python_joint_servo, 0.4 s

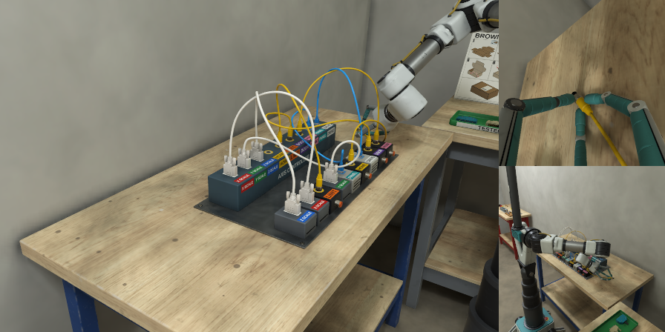R joints 95 53 -126 121 -156 90 127, 539 -384 14, 61 -54 -57, -43 38 -82, 16, tips 0 -19 200, 12 4 201, -11 4 201. Torso joints 374. Base. Camera 31 1012 532, 52 -75 -41, -82 -57 0
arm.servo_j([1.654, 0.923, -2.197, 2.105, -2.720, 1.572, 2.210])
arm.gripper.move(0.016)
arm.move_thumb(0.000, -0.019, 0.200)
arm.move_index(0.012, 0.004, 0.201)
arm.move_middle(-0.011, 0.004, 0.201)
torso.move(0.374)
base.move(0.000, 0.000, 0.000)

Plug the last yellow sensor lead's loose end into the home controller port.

arm.servo_j([1.725, 0.973, -2.173, 2.138, -2.640, 1.552, 2.133])
arm.gripper.move(0.001)
arm.move_thumb(0.000, -0.019, 0.199)
arm.move_index(0.003, 0.006, 0.199)
arm.move_middle(-0.002, 0.005, 0.199)
